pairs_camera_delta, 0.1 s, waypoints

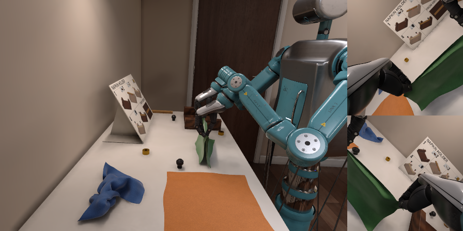R 137 1 1052, -4 95 30, -100 -4 0, 0, tips 12 36 124, 19 44 123, 4 46 123. L 119 67 844, -5 95 30, 99 9 -13, 0, tips 14 -37 125, 19 -51 126, 3 -48 125. Base. Camera 436, 4 -95 -30

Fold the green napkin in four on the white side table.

R: position x=+2 y=-37 z=-11 rotation rx=+0.2 ry=-0.1 rz=+0.3 thumb thumb_x=+5 thumb_y=+18 thumb_z=-6 index index_x=+1 index_y=-8 index_z=-4 middle middle_x=+0 middle_y=-1 middle_z=+0 | L: position x=+2 y=-38 z=-13 rotation rx=-0.2 ry=+0.1 rz=-0.4 grip=+1 thumb thumb_x=+3 thumb_y=-19 thumb_z=-7 index index_x=+1 index_y=+14 index_z=-6 middle middle_x=+1 middle_y=+4 middle_z=-2 | base forward=+0 left=+0 turn_left=+0.0
